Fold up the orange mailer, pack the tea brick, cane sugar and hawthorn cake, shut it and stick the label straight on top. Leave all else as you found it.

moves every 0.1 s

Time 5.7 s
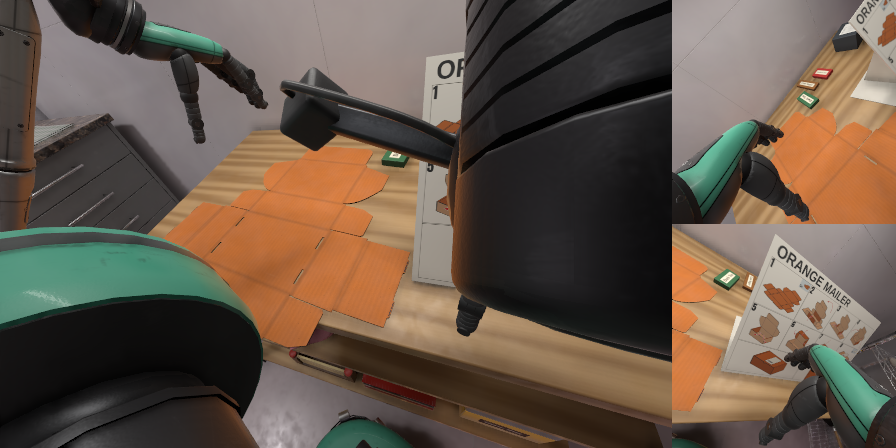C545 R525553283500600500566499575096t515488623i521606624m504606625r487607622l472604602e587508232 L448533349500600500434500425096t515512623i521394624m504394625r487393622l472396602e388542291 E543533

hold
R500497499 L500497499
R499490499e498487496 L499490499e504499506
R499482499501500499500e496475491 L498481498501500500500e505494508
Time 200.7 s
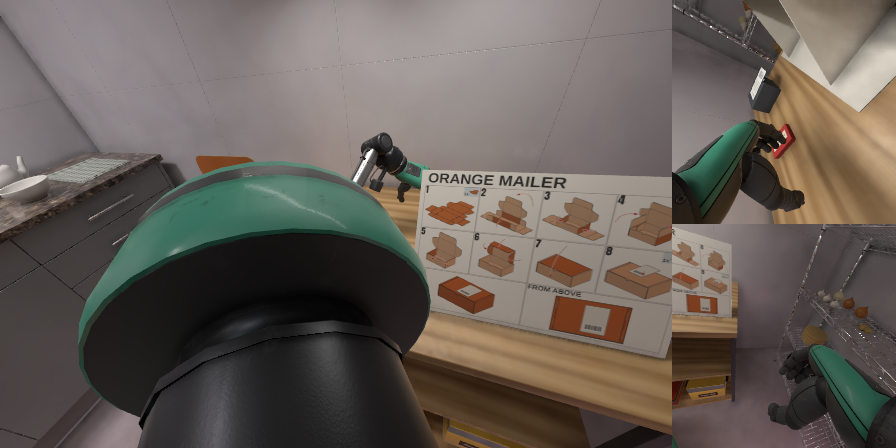C537 R608589193486594532580491559045t515517624i521577626m504577625r488577622l473580609e532565110 L544609408513593534407499536074t515498624i521409626m504408625r488408622l473407608e479584336 E576536

L548513514
L548514510502499499500
L548513506
L541512501
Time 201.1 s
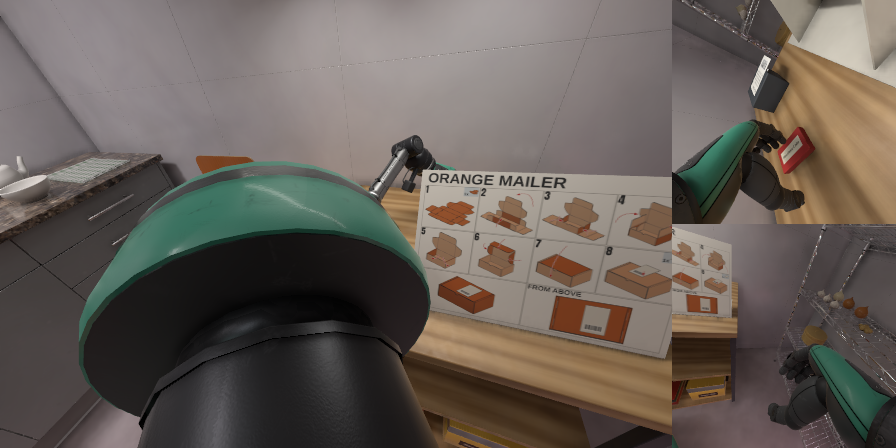C537 R608589193486594532580491559045t515517624i521577626m504577625r488577622l473580609e532565110 L567616414512593535407499535074t515498624i521409626m504408625r488408622l473407608e494577341 E576536

L529508499
L516504499
L507501499
hold
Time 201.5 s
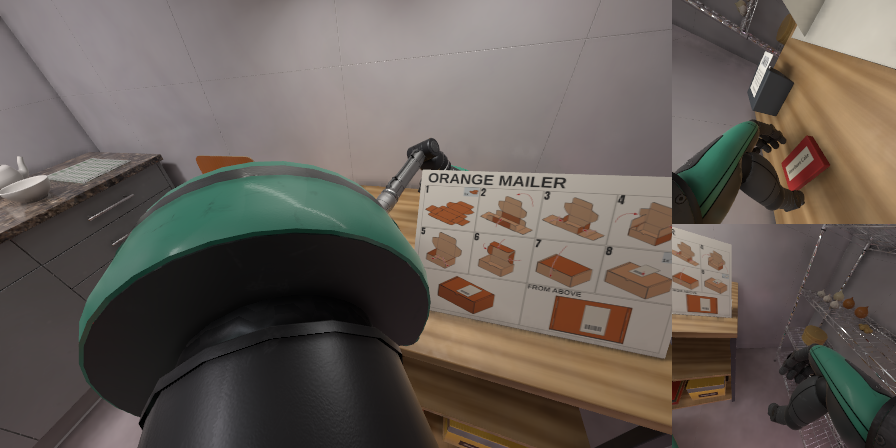C537 R608589193486594532580491559045t515517624i521577626m504577625r488577622l473580609e532565110 L575619414513593535406499535074t515498624i521409626m504408625r488408622l473407608e501575341 E576536

hold
L500500500
L500504500
L500511500499500500500
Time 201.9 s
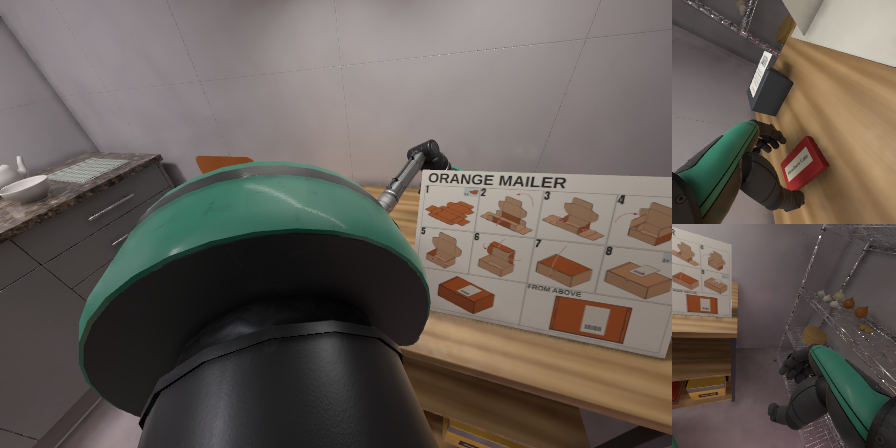C537 R608589193486594532580491559045t515517624i521577626m504577625r488577622l473580609e532565110 L575620413513593535407500535074t515498624i521409626m504408625r488408622l473407608e501575340 E576536

L501514500
L501511500
L500509500
L499510499
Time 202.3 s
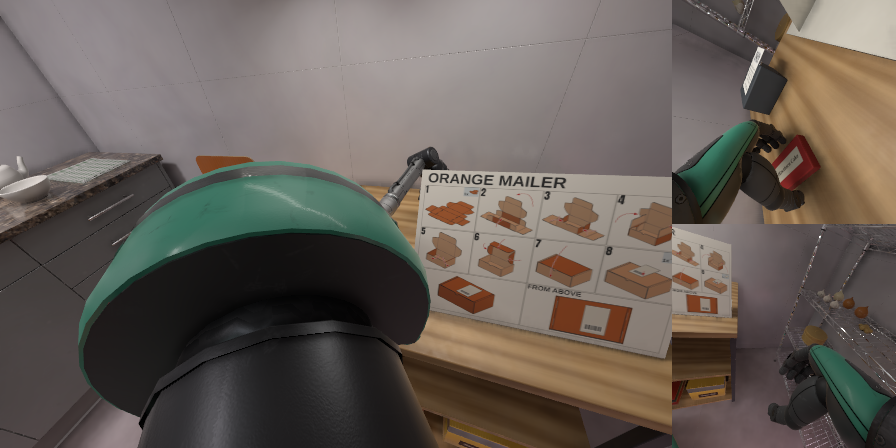C537 R608589193486594532580491559045t515517624i521577626m504577625r488577622l473580609e532565110 L576625413513593535406500535074t515498624i521409626m504408625r488408622l473407608e502575340 E576536

L500507499
L500503500
hold
hold
Lt500494500i500504500m500506500r500505500l500505501
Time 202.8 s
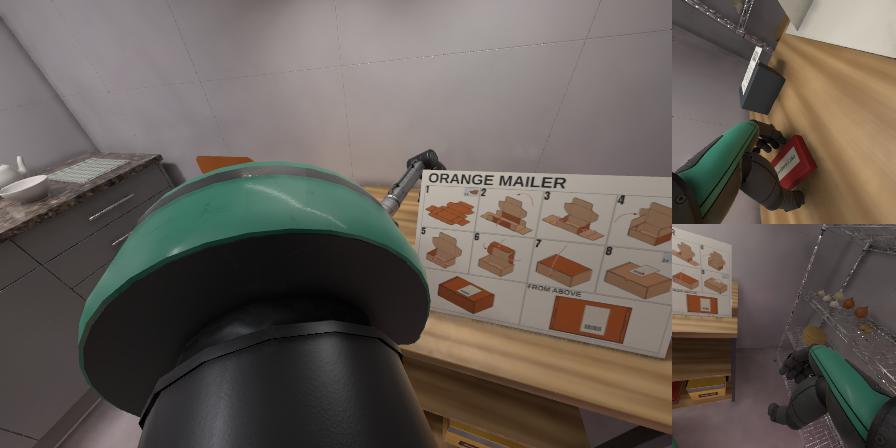C537 R608589193486594532580491559045t515517624i521577626m504577625r488577622l473580609e532565110 L576626413514593535407501536074t515498624i521409626m504408625r488408622l473407608e502576340 E576536

Lt500488500i500510500m500511500r500511500l500511501
Lt500487500i500511500m500512500r500511500l500511501
Lt500488500i501512500m500512500r500512500l500512500
Lt500502500i501511500m500510500r500510500l500505500
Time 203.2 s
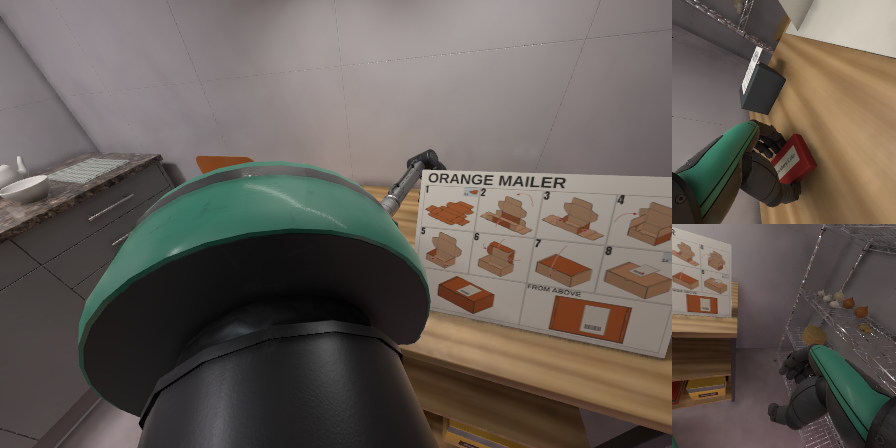C537 R608589193486594532580491559045t515517624i521577626m504577625r488577622l473580609e532565110 L576626413514593535407501535053t515487625i520418626m503420626r488422622l473421609e502575340 E576536

Li501512500m501500500r500505500l500505500
Lt500494499i501500500m501501499r500500499l500499500
Lt501481498i500500499m501501499r500498500
L499503500t501474496i500503499m500505499
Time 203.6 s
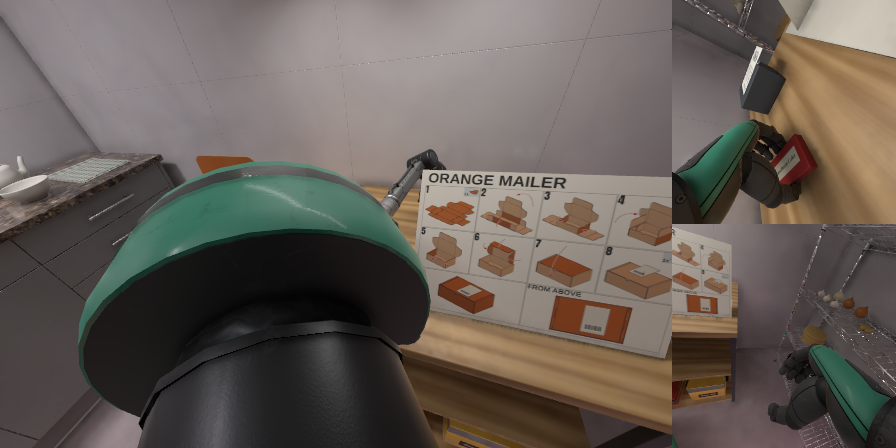C537 R608589193486594532580491559045t515517624i521577626m504577625r488577622l473580609e532565110 L576626413514593535406501535051t515486624i521420625m504420625r488424622l473422609e502575340 E576536

Lt501479497
Lt501480496i500510499m500510498r500503500l500503500
Lt501480497
hold
Lr500503499
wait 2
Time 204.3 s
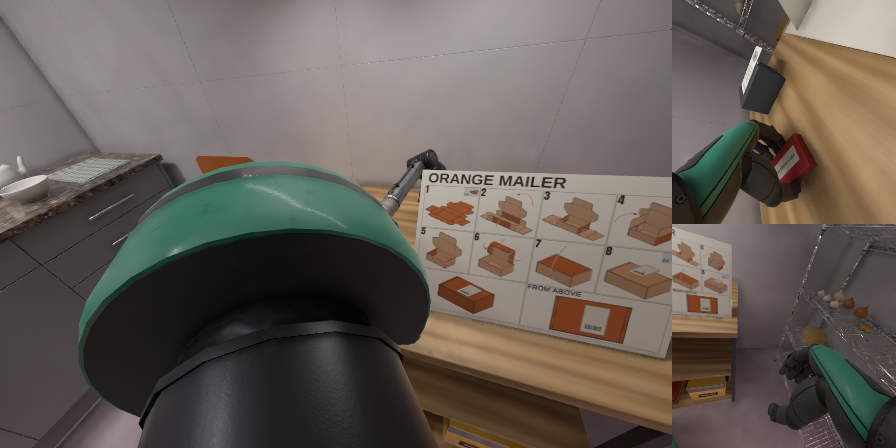C537 R608589193486594532580491559045t515517624i521577626m504577625r488577622l473580609e532565110 L576626413514593535406500535050t516485624i520420625m504420625r488425622l473425609e502576340 E576536

L500495500
L500483500
L489474500
L468475500
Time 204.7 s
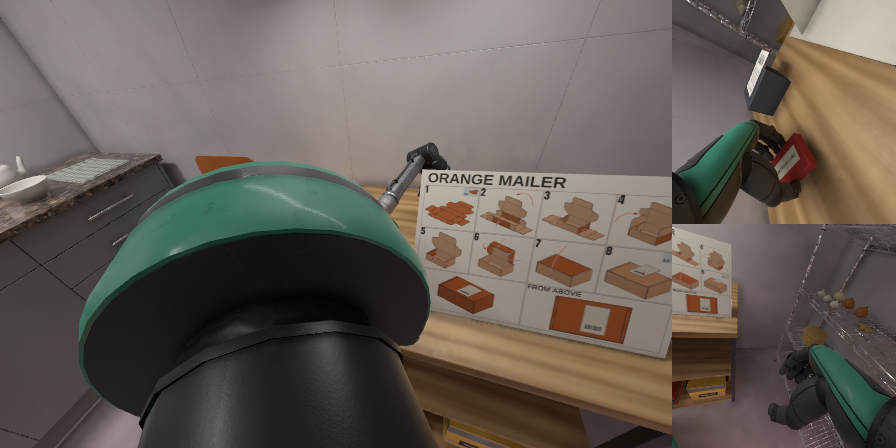C537 R608589193486594532580491559045t515517624i521577626m504577625r488577622l473580609e532565110 L574620413513593535406500535050t516485624i521420625m504420625r488425621l473425609e499576340 E576536

L453480498
L449483494499501500500t499479496r500502500e461515494
L450484490
L451485486
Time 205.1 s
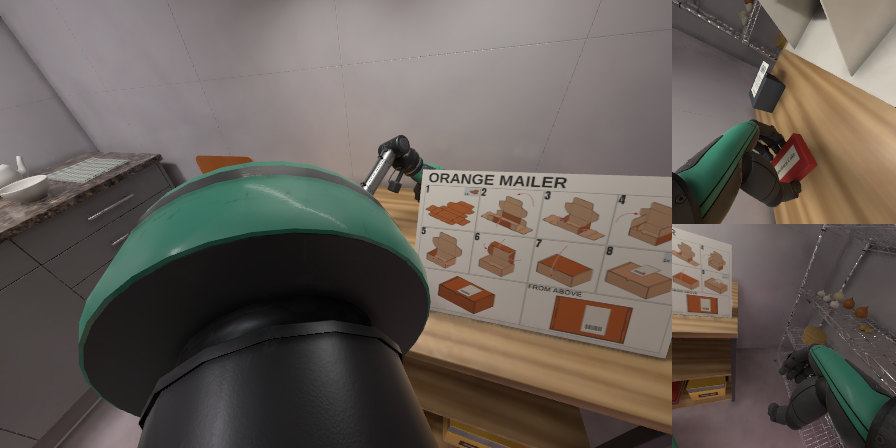C537 R608589193486594532580491559045t515517624i521577626m504577625r488577622l473580609e532565110 L553612411514593535407500536050t516485624i521420625m504420625r488425622l473425609e483582338 E576536

L451485483
L451486480
L452488478499500500500
L452489477
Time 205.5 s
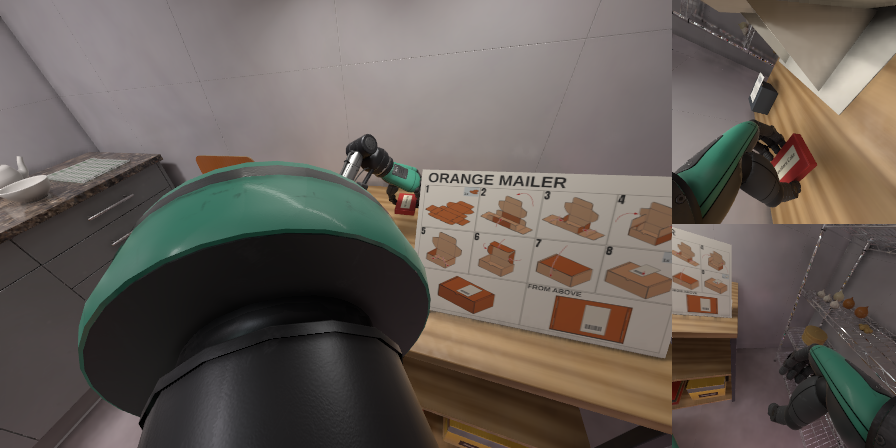C537 R608589193486594532580491559045t515517624i521577626m504577625r488577622l473580609e532565110 L532606403514593535407500536050t516485624i521420625m504420625r487425622l473425609e468588330 E576536

L452490476
L452491475
L452492475
L453493476499499500500
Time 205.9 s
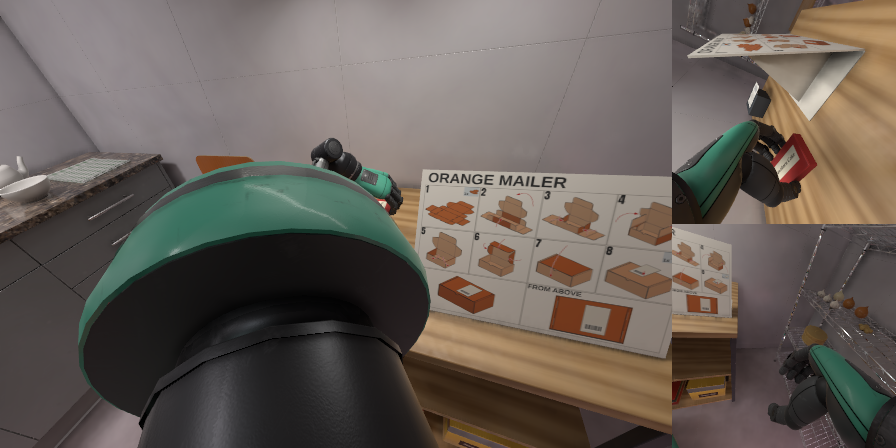C537 R608589193486594532580491559045t515517624i521577626m504577625r488577622l473580609e532565110 L511602392514592535406500535050t516485624i521420625m504420625r487425622l473425609e458593319 E576536

L455494478499495500500e475504473
L460495480499488500500e475503470
L463496482499483500500
L463497483499482500500
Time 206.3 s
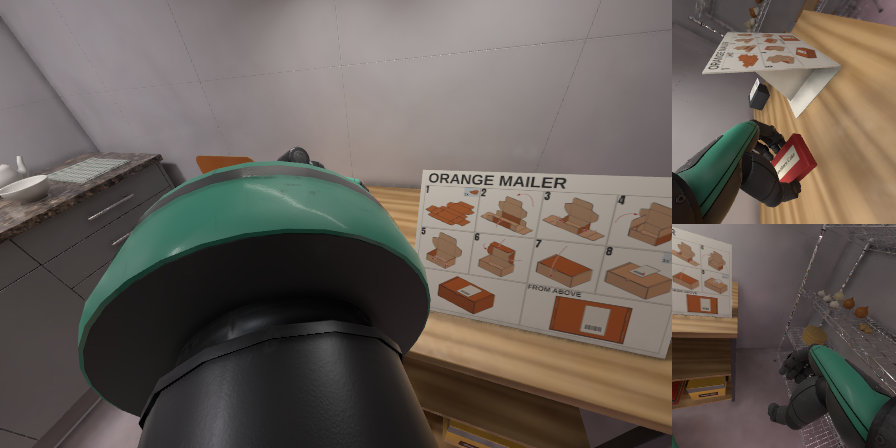C537 R608589193486594532580491559045t515517624i521577626m504577625r488577622l473580609e532565110 L493600384508593537402501520050t516485624i521420625m504420625r487425622l473425609e449596306 E576536

L463497485499482500500
L463497487499482500500
L462498488499481500500
L461498490500481501500
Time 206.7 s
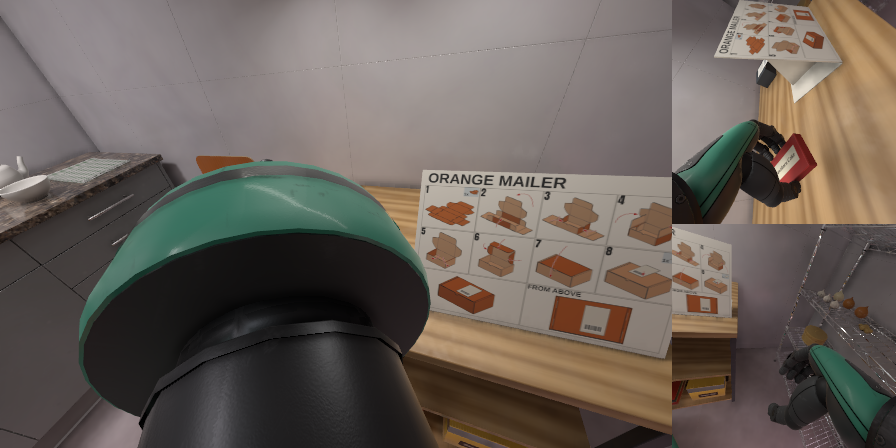C537 R608589193486594532580491559045t515517624i521577626m504577625r488577622l473580609e532565110 L477598377498593537400501493050t516485624i521420625m504420625r487425622l473425609e446598294 E576536

L461499492500482501500
L461499493499482500500e500503482
L461499495499482500500t498479496
L460500498500482500500
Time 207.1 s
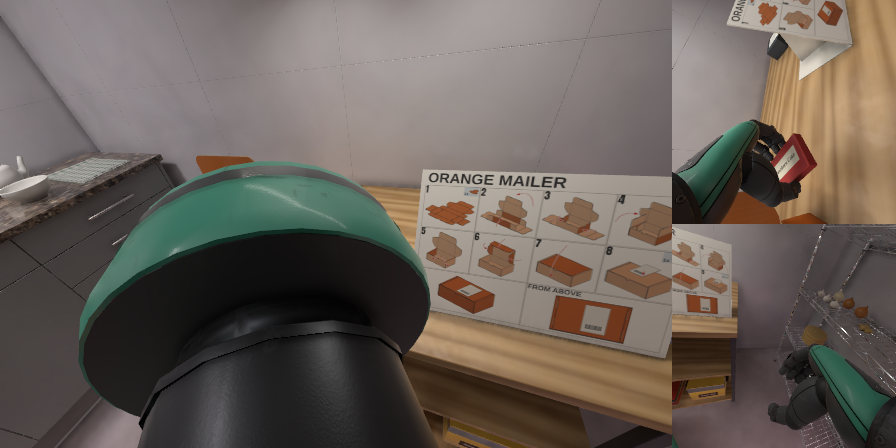C537 R608589193486594532580491559045t515517624i521577626m504577625r488577622l473580609e532565110 L459598374488593535406500466050t515485624i521420625m504420625r487425622l473425609e446599285 E576536

L460501501500482500500
L460501503500482500500e504502498
L460501506500482501500e505502502
L461501508500481501500e500500504
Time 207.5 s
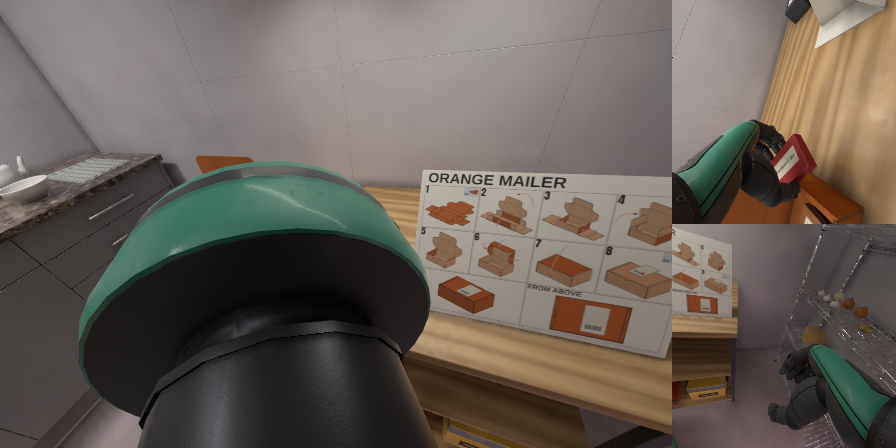C537 R608589193486594532580491559045t515517624i521577626m504577625r488577622l473580609e532565110 L442598375479593530418501442050t514485624i521420625m504420625r487425622l473425609e447599283 E576536

L461501510500481501500e496498505
L462502512500482500500
L462502514500482500500
L463502516500482501500
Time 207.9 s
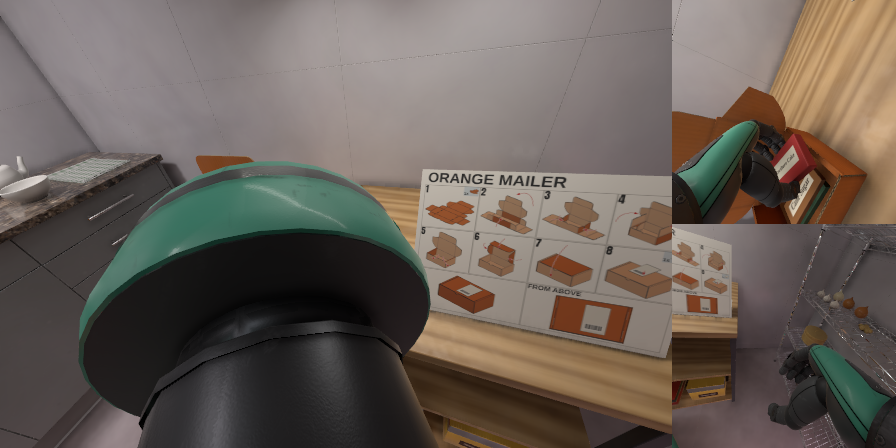C537 R608589193486594532580491559045t515517624i521577626m504577625r488577622l473580609e532565110 L424599379472593523437501422050t514485624i521420625m504420625r487425622l473425609e444598286 E576536

L464502518500482501500
L465503520500482501500
L473502517500486501500t500479496r501503499
L487500509500493501500
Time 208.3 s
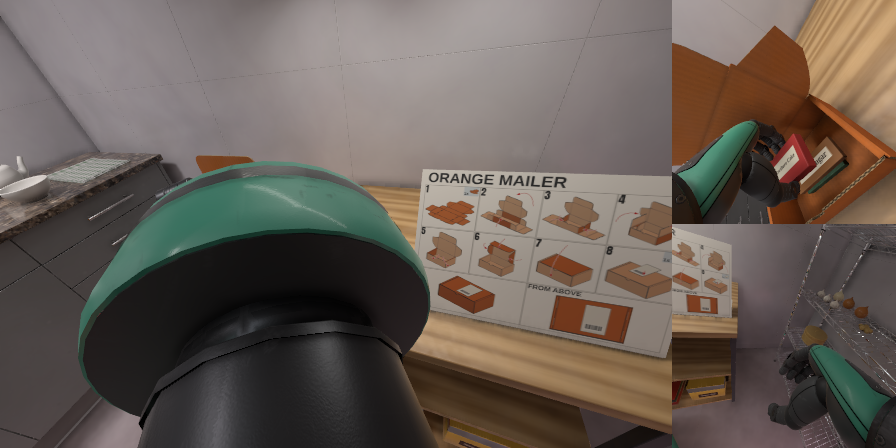C537 R608589193486594532580491559045t515517624i521577626m504577625r488577622l473580609e532565110 L410600385467593515459500409050t514485624i521420625m504420625r488425622l473425609e442595292 E576536

hold
hold
hold
L501514500
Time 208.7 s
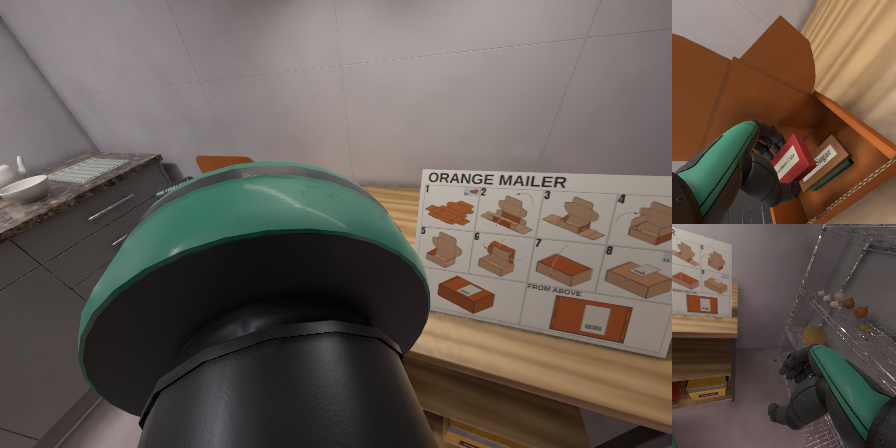C537 R608589193486594532580491559045t515517624i521577626m504577625r488577622l473580609e532565110 L409600386466593514460500408050t515485624i521420625m504420625r488425622l473425609e442595293 E576536

L500529501
L500532501
L501525500t501479496e511507495
L501518499
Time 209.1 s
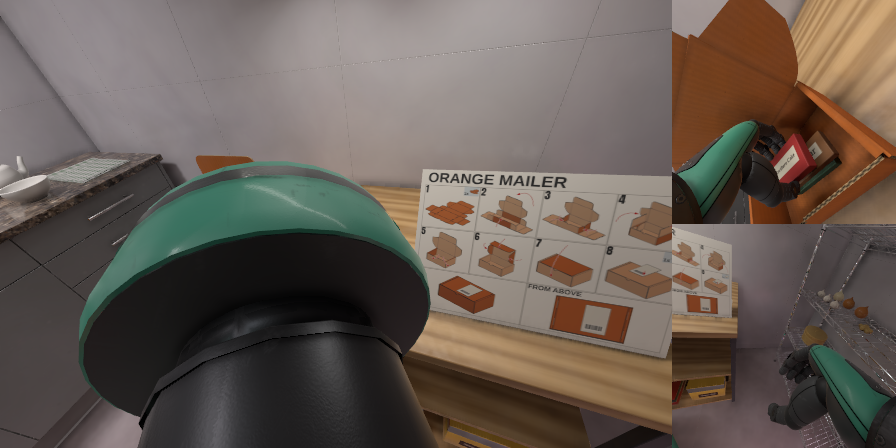C537 R608589193486594532580491559045t515517624i521577626m504577625r488577622l473580609e532565110 L409612386466593514460500408050t515485624i521420625m504420625r488425622l473425609e446598290 E576536

L501512500
L500506500
hold
hold
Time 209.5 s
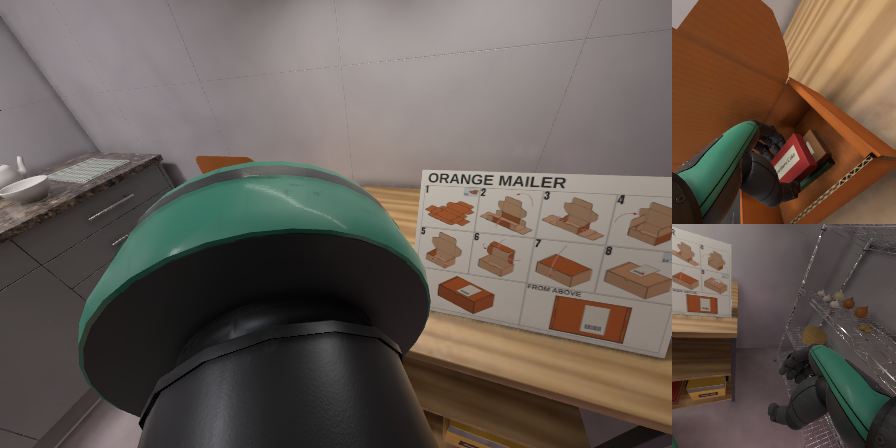C537 R608589193486594532580491559045t515517624i521577626m504577625r488577622l473580609e532565110 L409615386466593515460500408050t515485624i521420625m504420625r488425621l473425609e447599289 E576536

hold
Lt500489499i500505500m500505499r500501500
Lt501500500i500500501m500501500r500500501
Lt500501500i500499500m500499500r500499500l500499500
Lt500502500i500499500m500498500r500498500l500498500
Lt500502500i500498499m500498500r500497499l500497500
Lt500502500i500497500m500497500r500496500l500496500
Lt500508500i500492500m500493500r500489501l500488500
Li500493500m500494500r500487500l500488500
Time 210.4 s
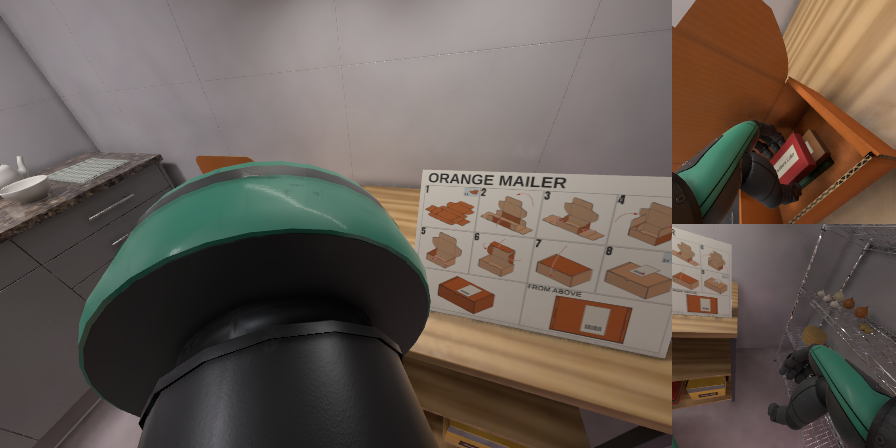C537 R608589193486594532580491559045t515517624i521577626m504577625r488577622l473580609e532565110 L409616386466593515460500408059t515489624i521415625m504415626r488420622l473418609e447599289 E576536

Li500497500m500496500r500490500
Lt500502500r500497499l500497499
hold
hold
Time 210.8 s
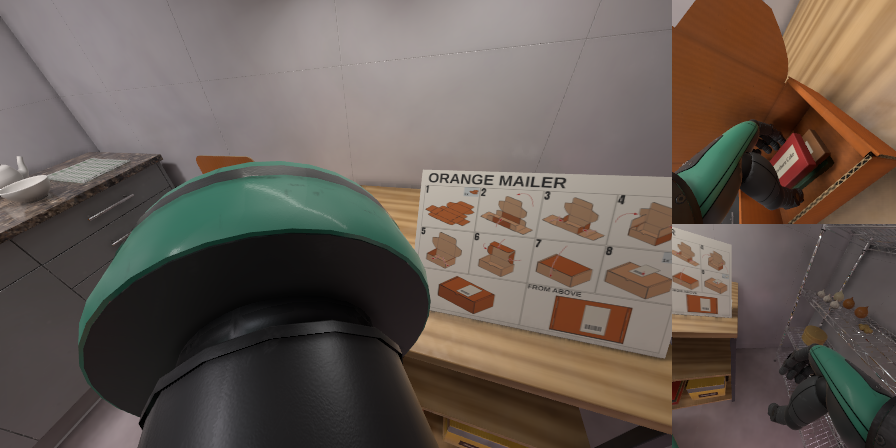C537 R608589193486594532580491559045t515517624i521577626m504577625r488577622l473580609e532565110 L409616386466593514460500408068t515495624i521412625m504412625r488411621l473412609e447599289 E576536

L500494500
L500483500
L498474496500502497500
L495471490499506492500
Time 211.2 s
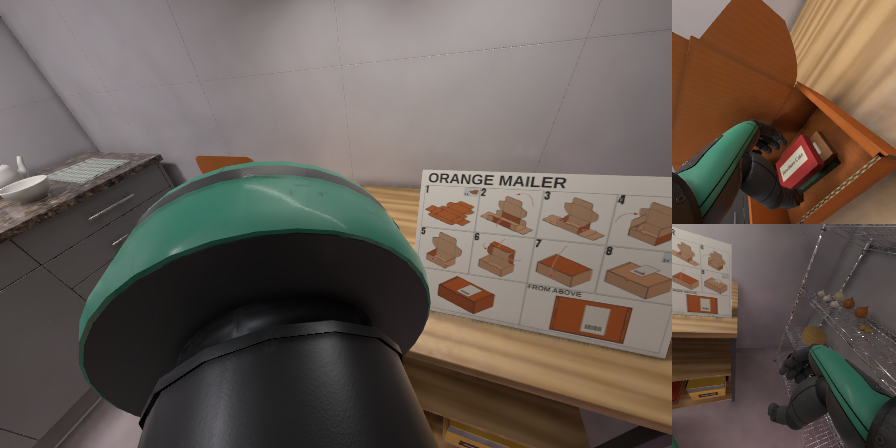C537 R608589193486594532580491559045t515517624i521577626m504577625r488577622l473580609e532565110 L409610386467593515459500409068t515495624i521412625m504411625r488411621l473412610e445598290 E576536

L492472485498509489500
L491473484497510488500
L493479488497508491500
L497489494
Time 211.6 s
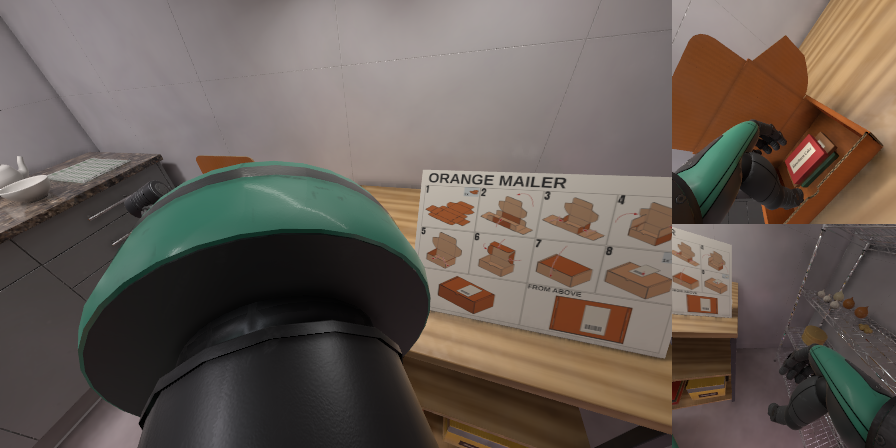C537 R608589193486594532580491559045t515517624i521577626m504577625r488577622l473580609e532565110 L407599380483597516449505414068t515495624i521412625m504411625r488411621l473412610e437592292 E576536

hold
L500500500500500499500
hold
hold
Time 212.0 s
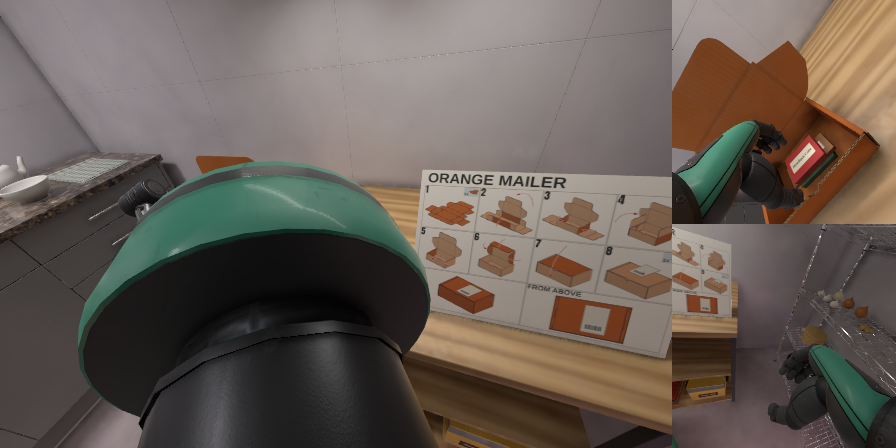C537 R608589193486594532580491559045t515517624i521577626m504577625r488577622l473580609e532565110 L406598379485598515448505415068t515495624i521412625m504411625r488411621l473412610e437591293 E576536

E493500
E473501
E444502
E411503
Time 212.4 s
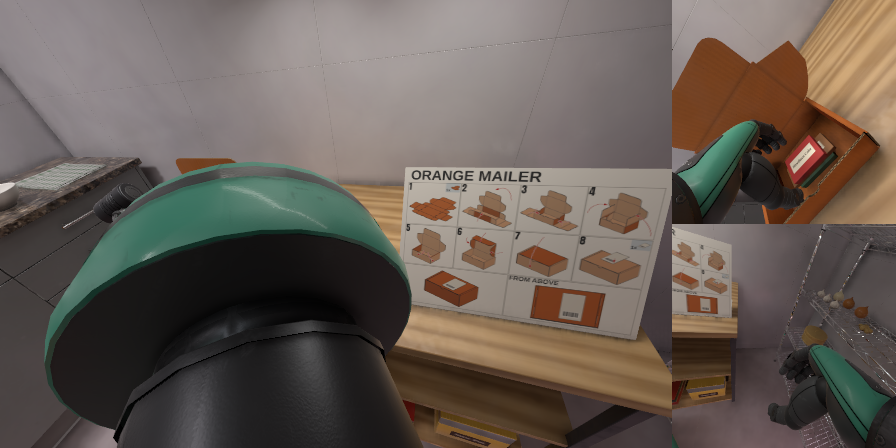C538 R611589204483594531574491567045t515517624i521577626m504577625r488577622l473580609e543565114 L393598370484598514456505410068t515495624i521412625m504411625r488411621l473412610e431591286 E571536

E382504
E360505
E347506
E346506
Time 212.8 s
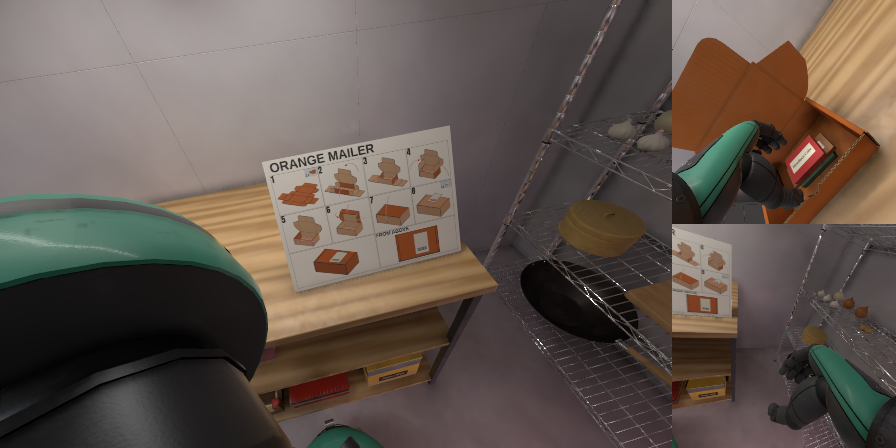C543 R607587266470594517528491596045t515517624i521577626m504577625r488577622l473580609e597563154 L334596293479598503510505401068t515495624i521412625m504411625r488411621l473412610e411589242 E539537

E355506
E375505
E403504
E438503
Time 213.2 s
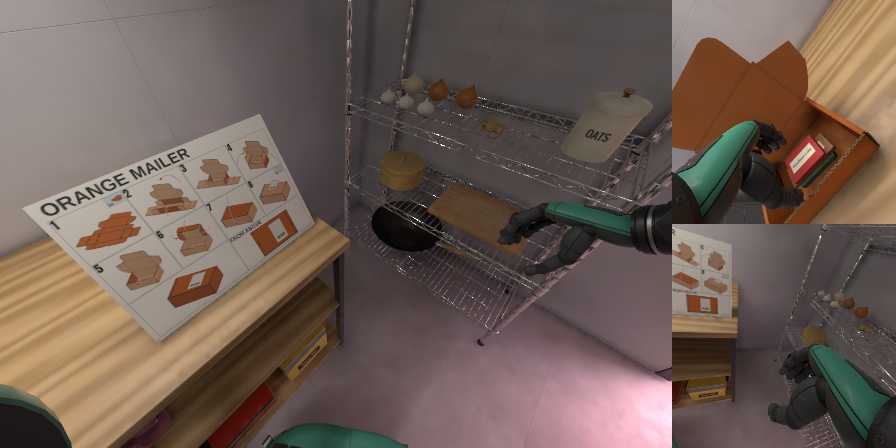C546 R570586318465594498472491596045t515517624i521577626m504577625r488577622l473580609e622562219 L326595194481598492562505421068t515495624i521412625m504411625r488411621l473412610e417588192 E506539

hold
hold
hold
hold
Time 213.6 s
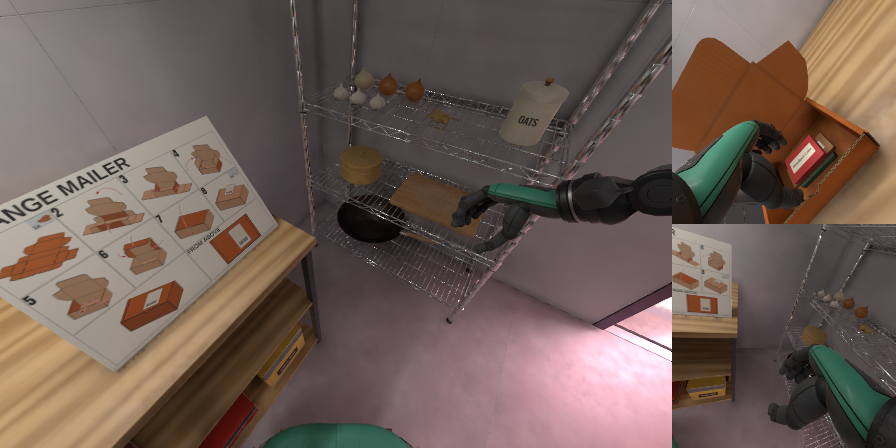C547 R560586326465594494462491592045t515517624i521577626m504577625r488577622l473580609e622562232 L330595175482598490570505429068t515495624i521412625m504411625r488411621l473412610e422588184 E500539

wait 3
L500500501
L500500502
L501500504 B499501502
L501500506 B497502503
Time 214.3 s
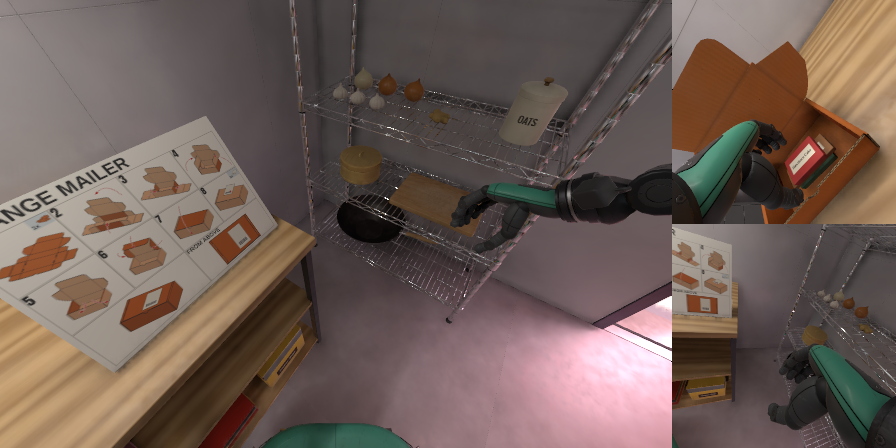C547 R560586326465594494462491592045t515517624i521577626m504577625r488577622l473580609e622562232 L331595176482598489570505429068t515495624i521412625m504411625r488411621l473412610e422588184 E500539

L501500507 B496502504
L501500508500501500500e499503505 B496502504
L502499510 B496503505
L502499513500502500500 B495504506
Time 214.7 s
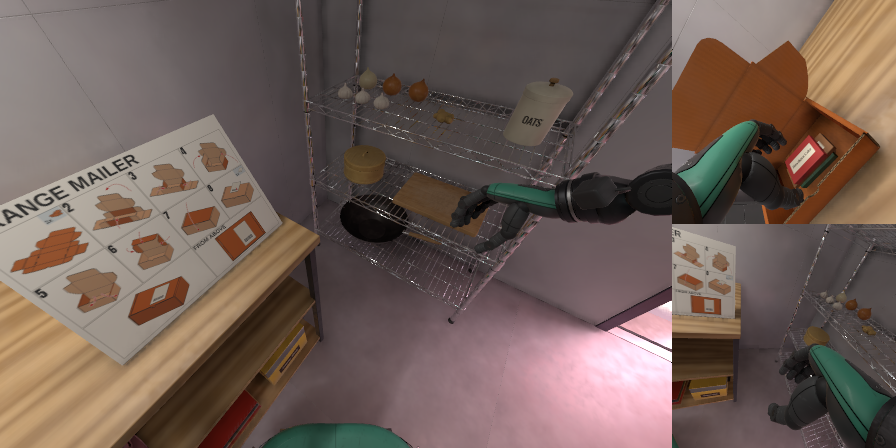C546 R560586326465594495462491592045t515517624i521577626m504577625r488577622l473580609e622562233 L331595179482598490569505428068t515495624i521412625m504411625r488411621l473412610e422590186 E500539

L502500515 B494504507
L502500515500502500500 B493504508
L503499516 B493504509
L504499519500502500500 B492505510
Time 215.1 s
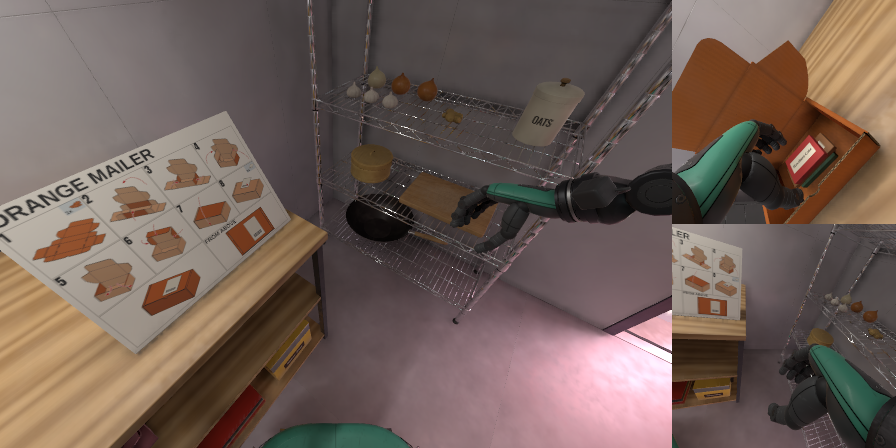C546 R560586326465594494462491592045t515517624i521577626m504577625r488577622l473580609e622562232 L332595187481598490567505426068t515495624i521412625m504411625r488411621l473412610e423591188 E500539

L505499521500502500500 B491506510
L504500522501502500500 B491506511
L504501522501502500500 B491506511
L506500524500503500500 B490507512
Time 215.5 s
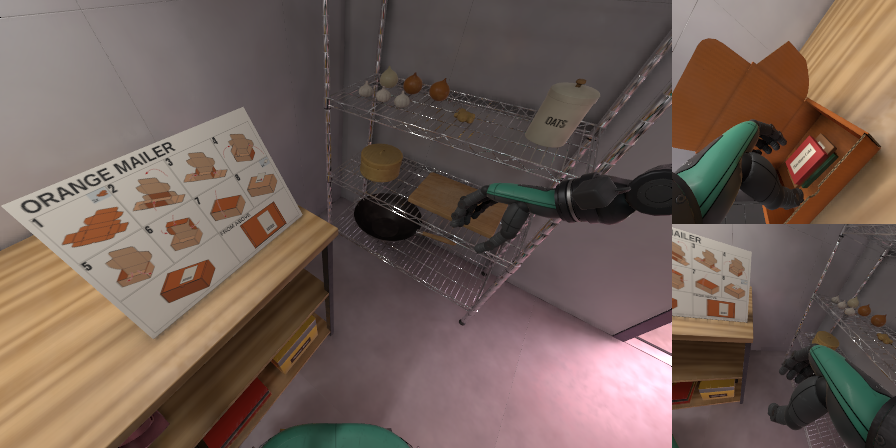C546 R560586326465594494462491592045t515517624i521577626m504577625r488577622l473580609e622562232 L334595196481598491565505424068t515495624i521412625m504411625r488411621l473412610e425593190 E500539

L507499526500503500500e501506510 B489507513
L506499526500503500500 B488507514
L507499527500503500500 B488507514
L508499528500503500500 B488508514
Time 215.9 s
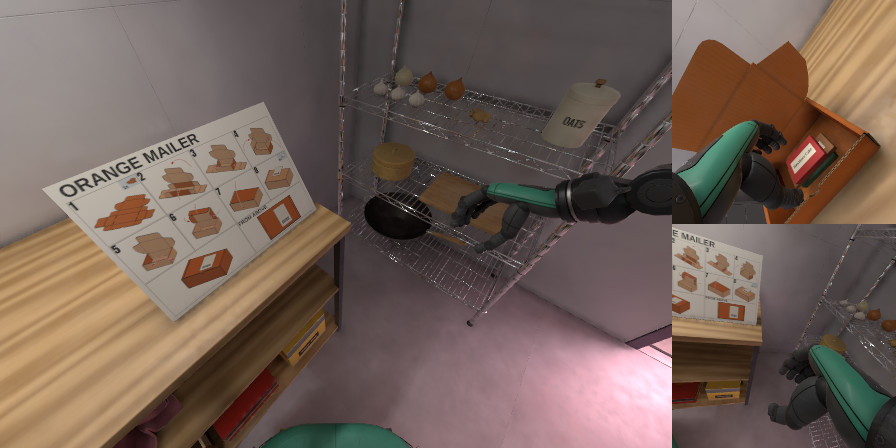C547 R560586326465594494462491592045t515517624i521577626m504577625r488577622l473580609e622562232 L337595207480598491562505421068t515495624i521412625m504411625r488411621l473412610e425596194 E500539

L508500529501503499500 B487508515
L509500530501503499500 B486508515
L510500530500503500500 B486509516
L510499531500503500500 B487509516
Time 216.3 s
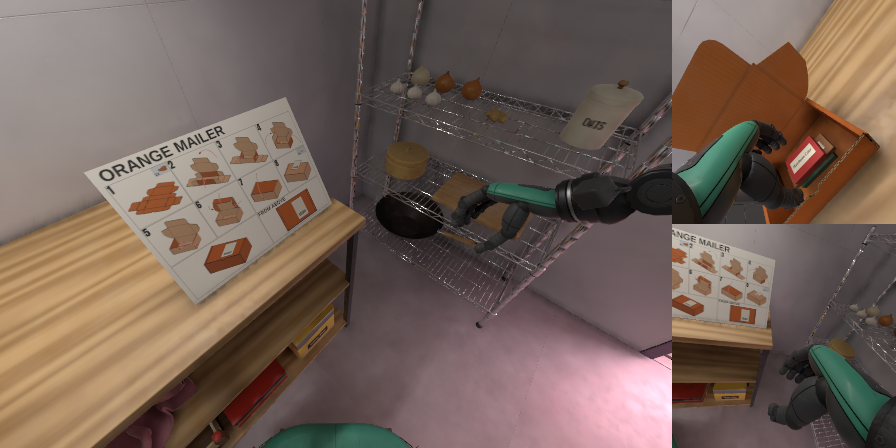C547 R560586326465594494462491592045t515517624i521577626m504577625r488577622l473580609e621562232 L340595219481598492559505419068t515495624i521412625m504411625r488411621l473412610e426598195 E500539

L510499532500503500500 B486509517
L511499533500504500500e502505512 B486509517
L512499532501504500500e502505512 B486509517
L512499532501503500500e502504510 B485509517
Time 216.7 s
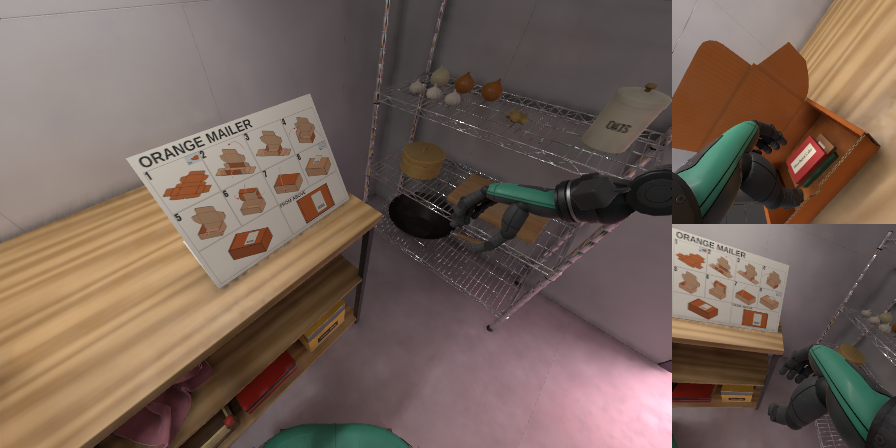C546 R560586326465594494462491592045t515517624i521577626m504577625r488577622l473580609e622562232 L345595235480598493554505416068t515495624i521412625m504411625r488411621l473412610e427600201 E500539

L513500532500503500500e501504508 B485509517
L514499532500504500500e501503509 B485510517
L514499533500504500500e500503509 B485510517
L514499532500503500500 B485509517
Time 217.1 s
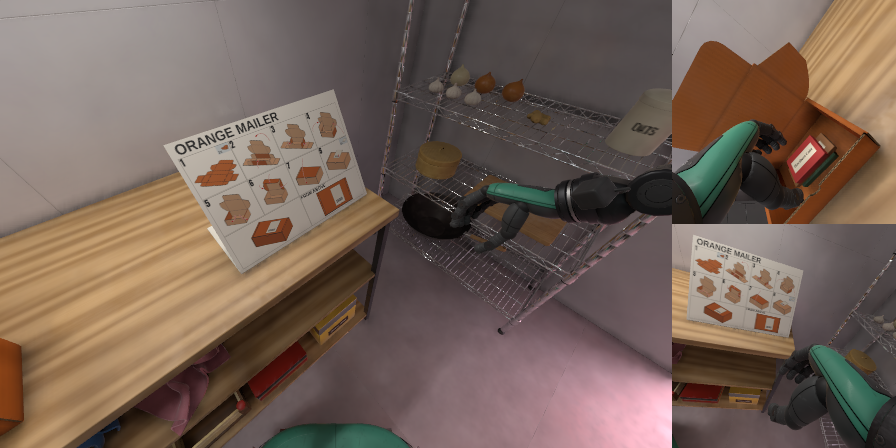C546 R560586326465594494462491592045t515517624i521577626m504577625r488577622l473580609e622562232 L350595249480598494549505413068t515495624i521412625m504411625r488411621l473412610e427601205 E500539

L514500532501503500500 B485509518
L516499532501504500500 B485509518
L515499531500504500500 B486509517
L515499530500504500500 B486509517
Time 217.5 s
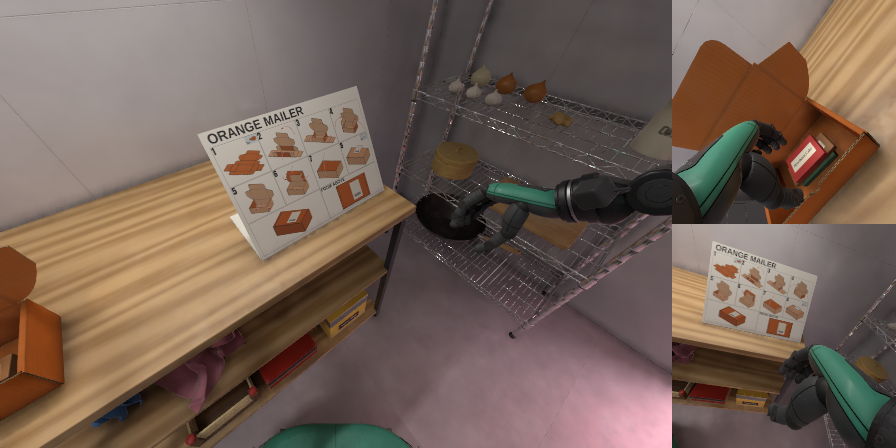C546 R560586326465594494462491592045t515517624i521577626m504577625r488577622l473580609e622562232 L356595263479598495545505411068t515495624i521412625m504411625r488411621l473412610e427602208 E500539

L516499530501503500500 B486510517
L516500529501503500500 B486509516
L516500528500503500500 B486509516
L516499528500503500500 B486508516
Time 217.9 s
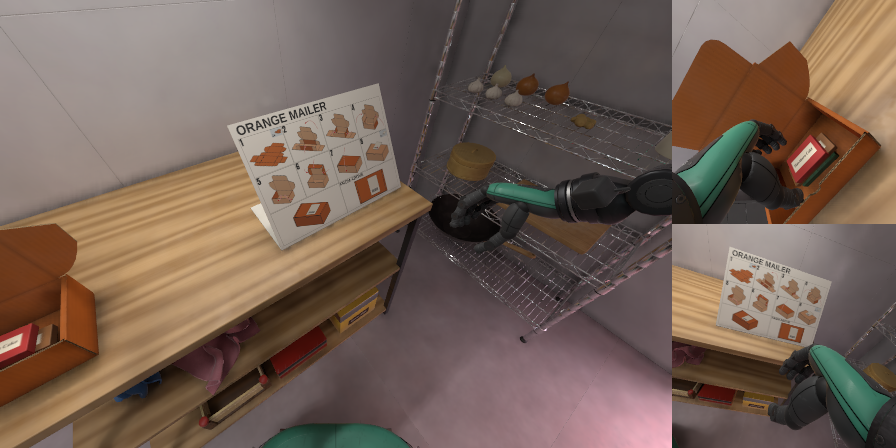C546 R560586326465594494462491592045t515517624i521577626m504577625r488577622l473580609e622562232 L363595276479598496541505409068t515495624i521412625m504411625r488411621l473412610e426602212 E500539

L516499527500503500500 B487508515
L516499526500504500500 B487508515
L515500525 B488508515
L514500524501503500500 B488508514
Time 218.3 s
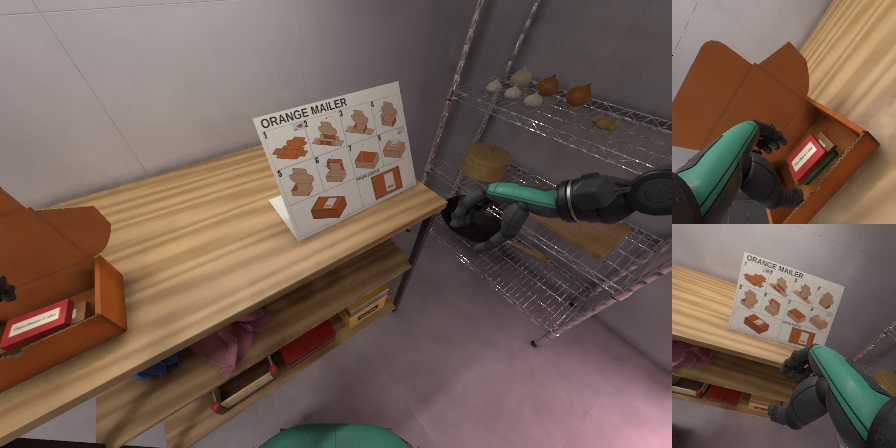C546 R560586326465594494462491592045t515517624i521577626m504577625r488577622l473580609e622562232 L370595287479598497537505407068t515495624i521412625m504411625r488411621l473412610e424602216 E500539

L515499523501503500500 B488507513
L515499521500503500500 B489507513
L514499520500503500500 B490507512
L513500519 B490506511
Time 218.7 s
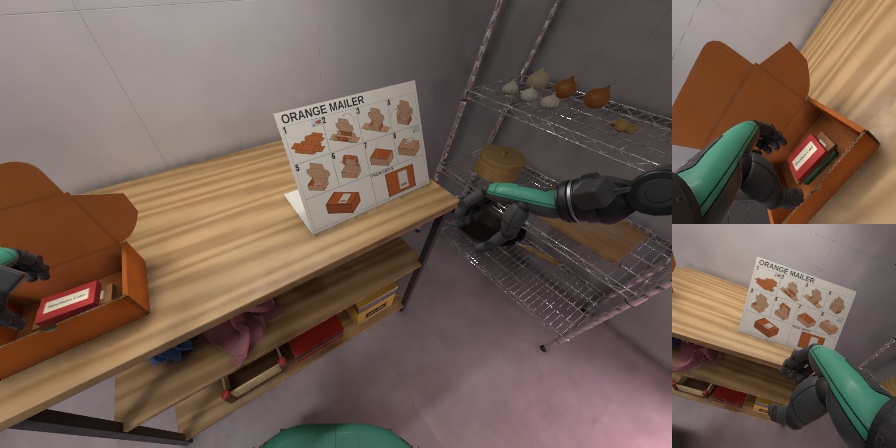C546 R560586326465594494462491592045t515517624i521577626m504577625r488577622l473580609e622562232 L376595297479598498532505406068t515495624i521412625m504411625r488411621l473412610e422602221 E500539

L512500518500502500500 B491506511
L512499516501502500500 B492506511
L511500515501502500500 B492505509
L510500514500502500500 B492504508
